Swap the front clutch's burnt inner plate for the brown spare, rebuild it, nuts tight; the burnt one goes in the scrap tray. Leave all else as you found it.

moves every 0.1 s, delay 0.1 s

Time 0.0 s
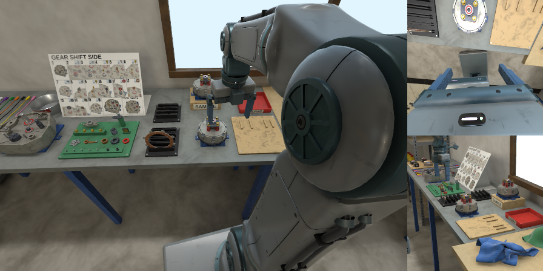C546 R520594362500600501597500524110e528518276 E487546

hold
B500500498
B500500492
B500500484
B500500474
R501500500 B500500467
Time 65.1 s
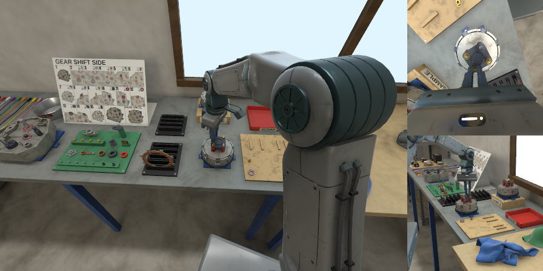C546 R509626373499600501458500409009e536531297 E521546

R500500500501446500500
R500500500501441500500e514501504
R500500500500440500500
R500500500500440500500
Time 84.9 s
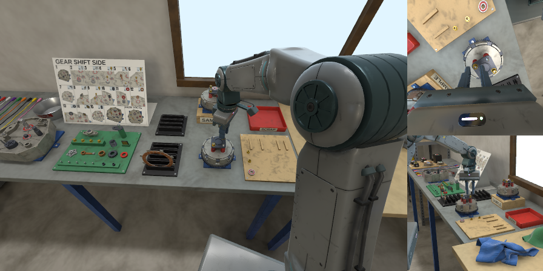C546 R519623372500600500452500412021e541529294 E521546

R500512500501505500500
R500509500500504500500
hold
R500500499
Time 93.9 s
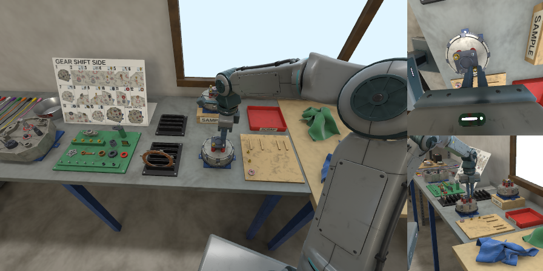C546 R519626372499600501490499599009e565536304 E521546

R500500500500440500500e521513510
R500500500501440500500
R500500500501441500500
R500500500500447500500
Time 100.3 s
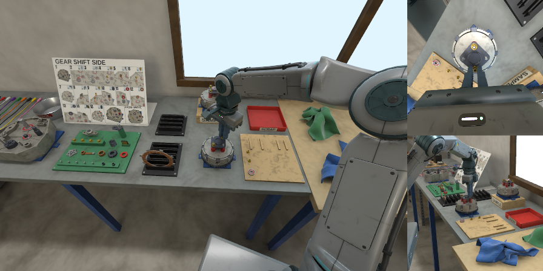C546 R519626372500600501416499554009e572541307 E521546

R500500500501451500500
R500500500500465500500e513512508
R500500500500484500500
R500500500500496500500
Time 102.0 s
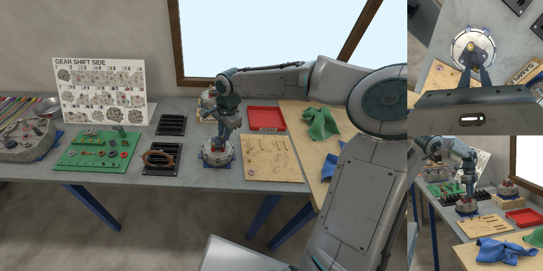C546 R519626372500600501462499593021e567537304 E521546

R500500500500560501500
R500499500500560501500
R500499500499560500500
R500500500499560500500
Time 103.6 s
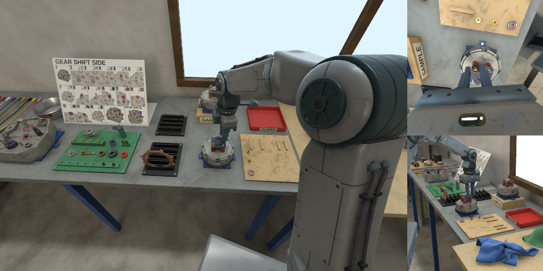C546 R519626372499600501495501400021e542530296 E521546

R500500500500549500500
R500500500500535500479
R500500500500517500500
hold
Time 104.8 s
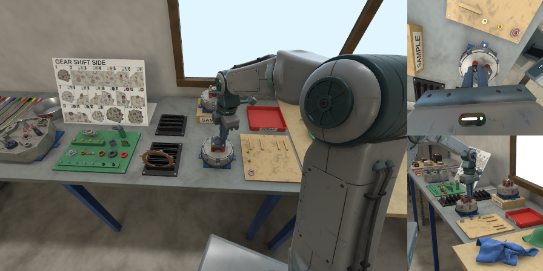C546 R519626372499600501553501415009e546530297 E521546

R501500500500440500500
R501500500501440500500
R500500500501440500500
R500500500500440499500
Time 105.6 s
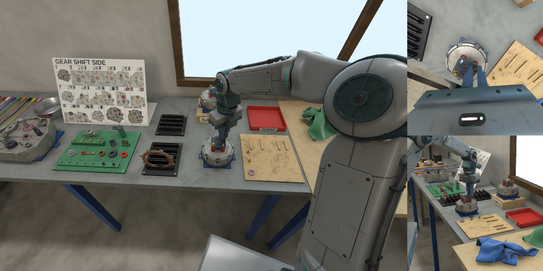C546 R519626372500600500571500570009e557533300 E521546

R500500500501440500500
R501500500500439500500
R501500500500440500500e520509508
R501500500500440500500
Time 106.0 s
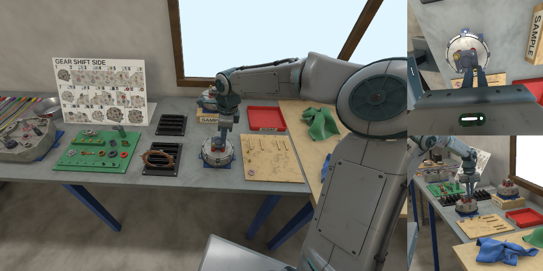C546 R519626372500600501490499599009e564536303 E521546

R500500500500440500500
R500500500501440500500
R500500500501440500500
R500500500500444500500e520515510
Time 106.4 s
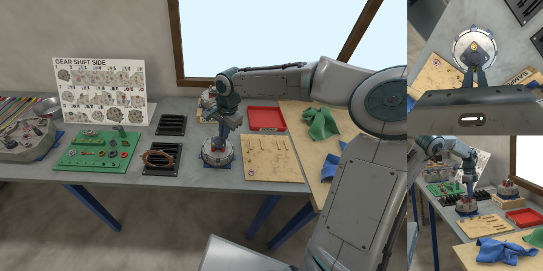C546 R519626372500600501416499554009e572540307 E521546

R500500500500451500500
R500500500500465500500
R500500500500483500500
hold
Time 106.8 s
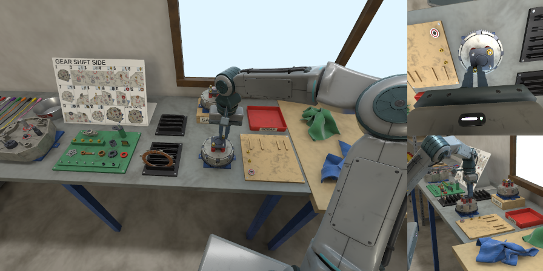C546 R519626372500600501400500505009e577545310 E521546

hold
R501500500500501500512
hold
R500500500500504500500
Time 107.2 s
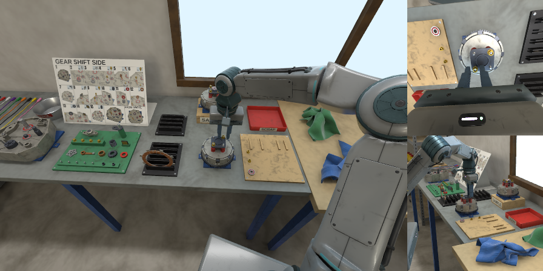C546 R519626372500600501400500505021e577545310 E521546

R499500500500524500500
R499500500500547500500
R500499499500558500500e482485490
R500500499500560500500
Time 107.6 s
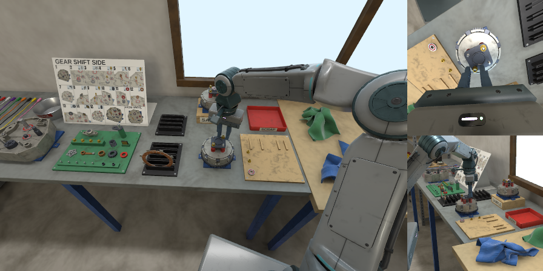C546 R519626372500600501419499559021e572540307 E521546

R501500500500560500500
R500500500500560500500
R500499500500560500500
R500500500500560500500
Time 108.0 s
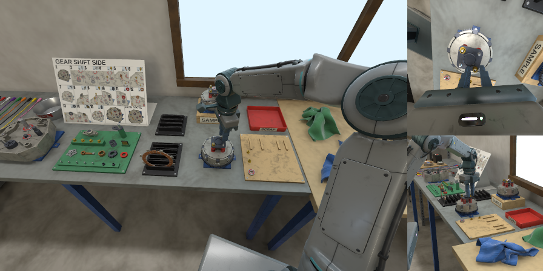C546 R519626372500600501495499600021e563535303 E521546

R500500500500560501500e486494494
R500500500500560501500
R500499500500560500500
R500499500499560500500
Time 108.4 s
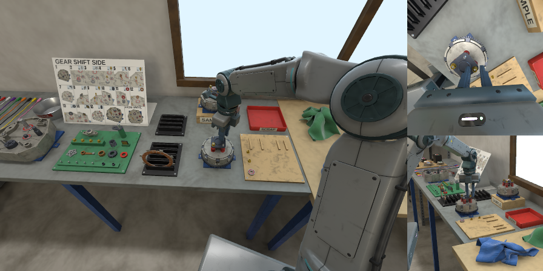C546 R519626372500600501575500566021e556532300 E521546

R500500500499560500500
R501500500500560500500
R500500500500560500500
R500500500500560500500
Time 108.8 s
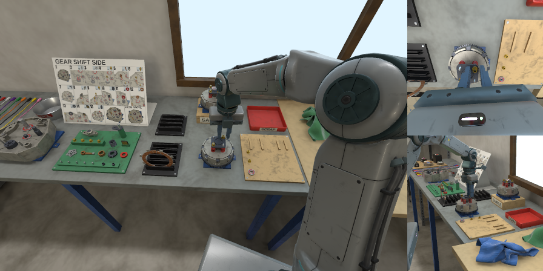C546 R519626372500600501599501483021e550531298 E521546

R500500500500560500500
R500500500500560500500
R500500500500560501500e493498497
R500500500500560501500
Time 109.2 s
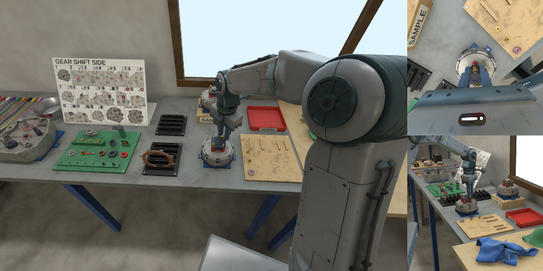C546 R519626372499600501549501413021e545530296 E521546

R501500500500560500500
R500500500500559500500
R500500500500553500500
R500500500500543500479
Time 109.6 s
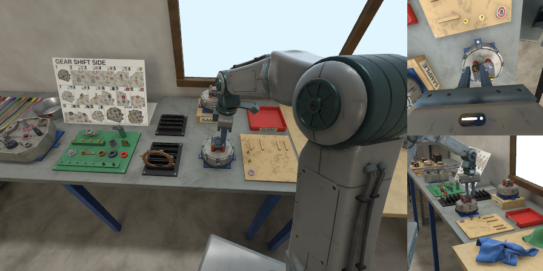C546 R519626372500600501466501406021e541529295 E521546

R500499500500525500500
R500499500500509500500
hold
R500499500500496500500
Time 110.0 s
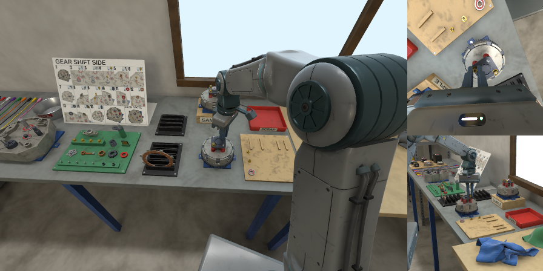C546 R519626372500600501446501416009e540529295 E521546

R500499500500477500500
R500499500500456500500
R500499500500446500500
R501499500500445500500
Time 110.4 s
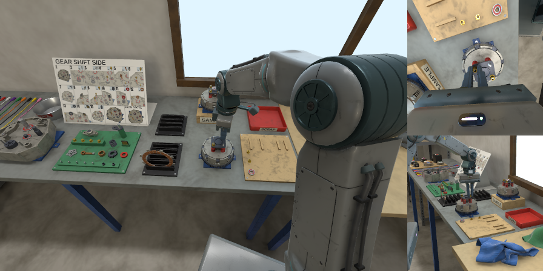C546 R519626372500600501497501400009e542529296 E521546

R501499500500445500500
R501499500500444500500e513502503
R500499500501444500500
R500499500501444500500
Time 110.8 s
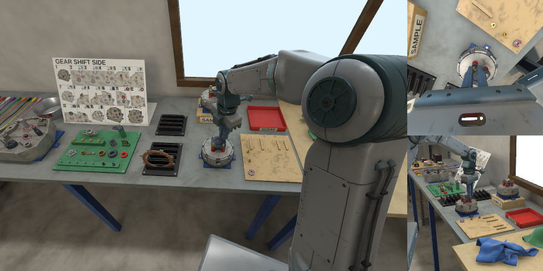C546 R519626372499600501571501430009e547530297 E521546

R500499500500444500500
R500499500500445500500
R500499500500445500500
R500499500500444500500
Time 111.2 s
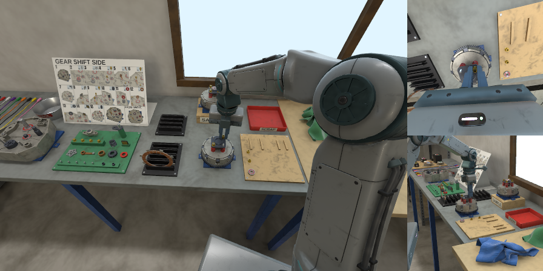C546 R519626372499600501600501505009e551531298 E521546

R501499500501444500500e515503505
R501499500501444500500
R500499500500445500500
R500499500500445499500
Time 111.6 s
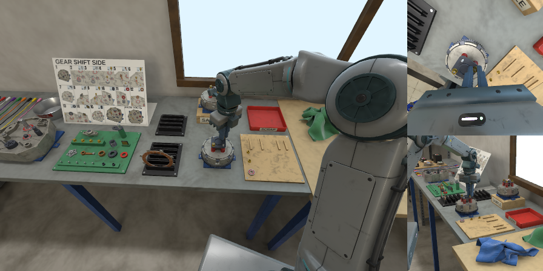C546 R519626372499600500564500577009e557533300 E521546

R500499500501444500500
R500499500501444500500
R500499500501444500500e518509507
R500499500500444500500
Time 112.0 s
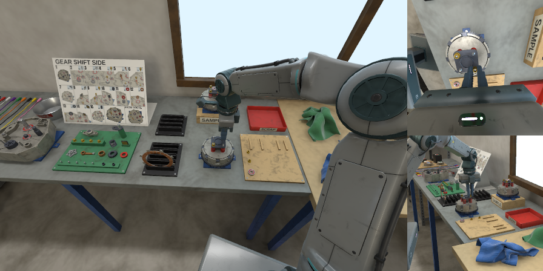C546 R519626372500600501486499599009e564536303 E521546

R500499500500445500500
R500498500501446500500
R500498500501452500500
R501500500500462500500
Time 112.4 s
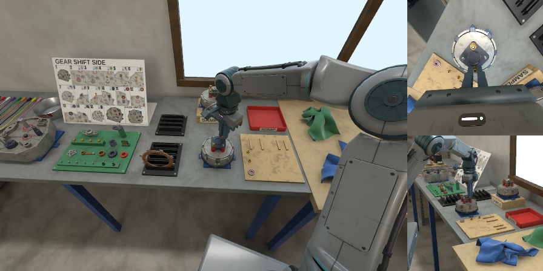C546 R519625372499600501420499561009e571540306 E521546

R500500500500479500500
R500498500500493500500
hold
hold
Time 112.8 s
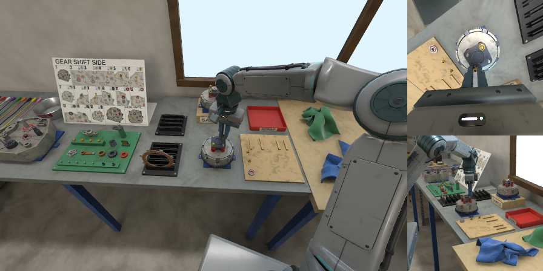C546 R519624372499600501410499544009e573541307 E521546

hold
R500496499
R501492499500501500500
R504492499500505500500
R508495498500513500500
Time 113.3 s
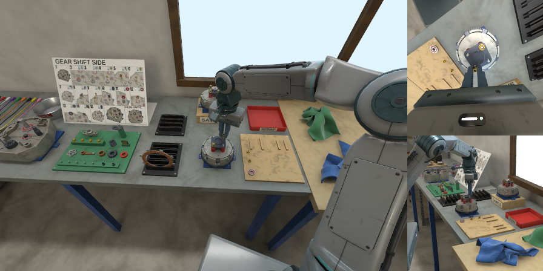C546 R519622372499600501411499546009e573540305 E521546

R518498497500527500500e501491488
R527499495500540499500e500488482
R532500493499547500500
R532500493500550500500
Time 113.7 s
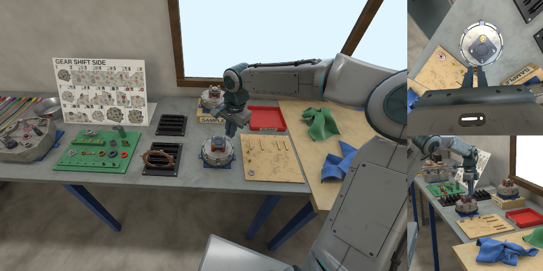C546 R528622371500600501440499580009e572535298 E521546

R531502494500551500500
R529505494500551500500
R524510495499551500500
R520514496499551500500
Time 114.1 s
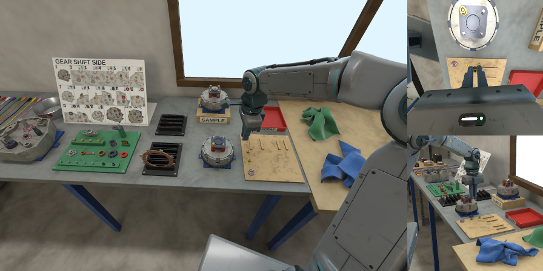C546 R541623368500600501512499599009e569530291 E521546

R515519497500551499500
R510524498500552499500
R505529499500552500500
R502532500500551500500
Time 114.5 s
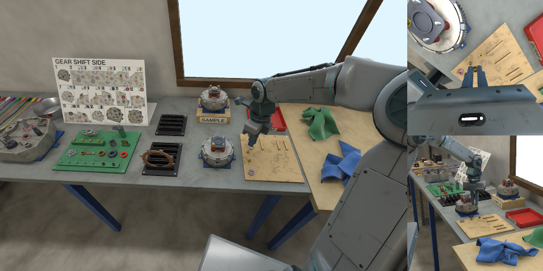C546 R546632367501600500578500563009e565530294 E521546

R500532499500548500500
R499529500500543500500e495507515
R500524500500528500500e498506512
R501517500501512500500e500505509
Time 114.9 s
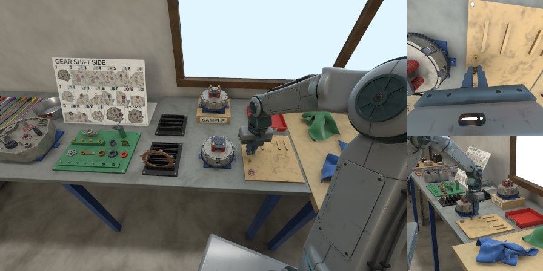C546 R546646367500600499600500501009e563533300 E521546

R500509499501504500500
R500503499500501500500
hold
hold
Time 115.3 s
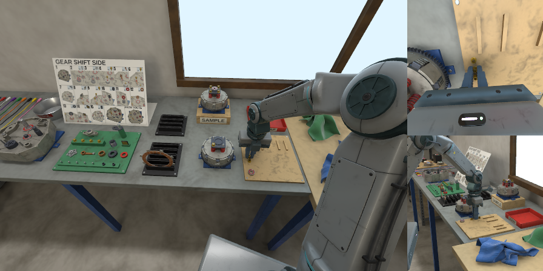C546 R547649367500600500600500495009e563534301 E521546

R500501500
R500500500500499500512
hold
R500498500500500500500
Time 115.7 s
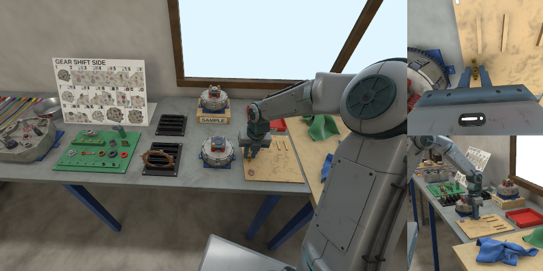C546 R547649367500600500600500495021e563534301 E521546

R500490500500504500500
R500479500500510500500
R500466499500525500500
R499457500499540500500
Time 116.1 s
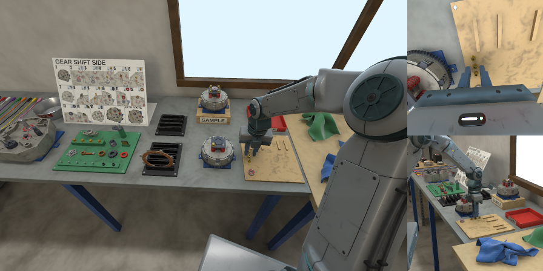C546 R547641367500600500597500476021e560531296 E521546

R493457500499548500500
R486463499500551500500
R474473498500552500500
R464482497500553500500
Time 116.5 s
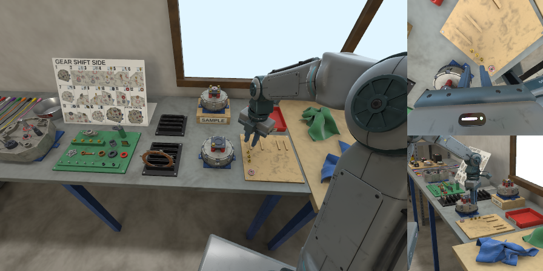C546 R540625366499600500556501417021e552526289 E521546

R456492497499553500500
R451498496500552500500
R450501496500550500500
R454500496500547500500
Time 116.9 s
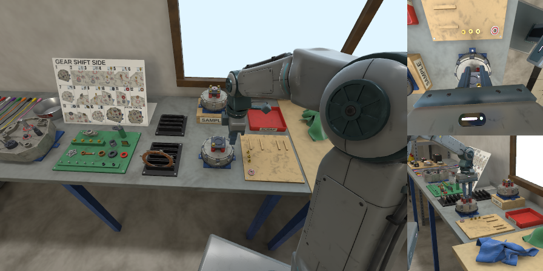C546 R520623365499600500482500402021e544526288 E521546

R465500497500536500500
R478501498501524500500
R489500499501512500500
hold
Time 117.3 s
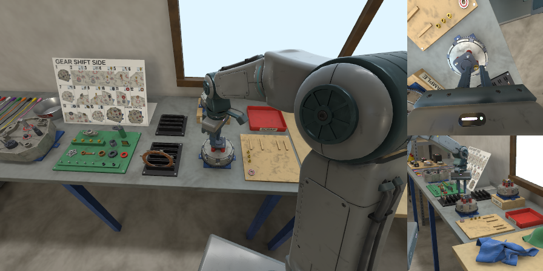C546 R509623364500600501446501416021e539526289 E521546

hold
hold
R500507500500502500500
R500512500500505500500e502503507
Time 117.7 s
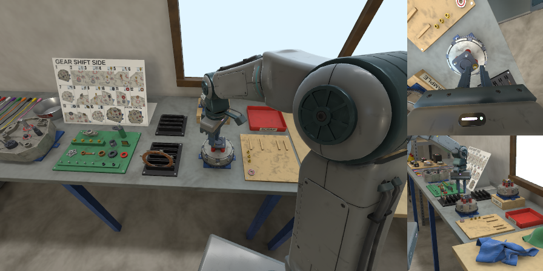C546 R509624364500600501445501416021e539527289 E521546

R501509501
R501503500
hold
hold
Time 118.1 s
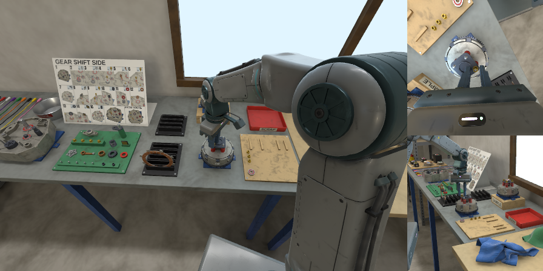C546 R509626364500600501443501418021e539527291 E521546

R501500500500500500479
hold
R500500500
hold
